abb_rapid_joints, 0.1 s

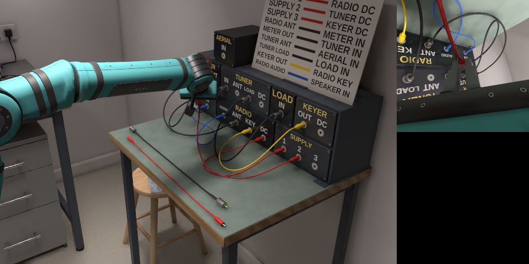R joints 3 12 87 41 52 -62, 906 67 164, 55 48 -68, -66 75 0, 10. Camera 15 -841 688, 62 64 -45, 72 -70 -1
MoveAbsJ [3.2,12.4,86.5,41.1,51.6,-62.1], vmax, fine, tool0;
g_MoveTo 10.2;

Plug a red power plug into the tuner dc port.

MoveAbsJ [3.1,12.0,86.3,33.1,44.0,-47.8], vmax, fine, tool0;
g_MoveTo 0.0;
